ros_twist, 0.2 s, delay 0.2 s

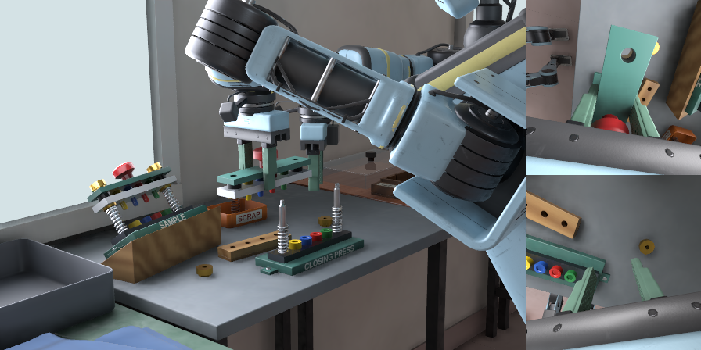R 530 -185 110, 0 2 -100, 37 -93 -2, 50. L 500 73 172, -1 -1 -100, 98 -19 -1, 40. Base. Camera -260 1271 518, 52 -82 -23, -85 -53 -2

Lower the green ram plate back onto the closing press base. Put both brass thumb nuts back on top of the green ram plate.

right_twist: {linear: {x: 0.017, y: -0.092, z: -0.121}, angular: {x: -0.01, y: -0.02, z: 0.17}}
right_gripper: {position: 0.050}
left_twist: {linear: {x: -0.040, y: -0.194, z: -0.006}, angular: {x: 0.03, y: 0.00, z: 0.01}}
left_gripper: {position: 0.030}
cmd_vel: {linear: {x: 0.000, y: 0.000}, angular: {z: 0.00}}
